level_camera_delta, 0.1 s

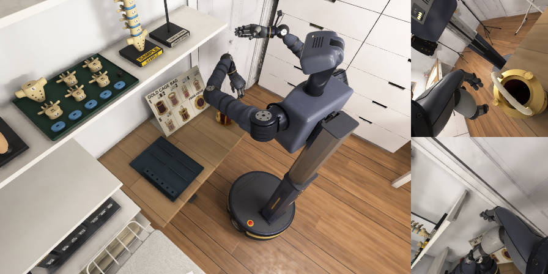R 215 718 1199, -82 4 -57, -56 9 82, 96, tips 15 -12 123, 21 106 124, 4 106 125, -13 107 122, -28 104 102. L 199 1022 1042, 14 98 10, -57 0 82, 43, tips 15 -18 124, 24 -76 126, 6 -76 125, -10 -40 66, -21 -39 60. Base. Camera 2058, 0 82 57, 100 0 0

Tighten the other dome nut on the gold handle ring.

R500500500t500500500 L499475498500483500502t500501500i500499500m500499500r500500500l500500500 B500500500
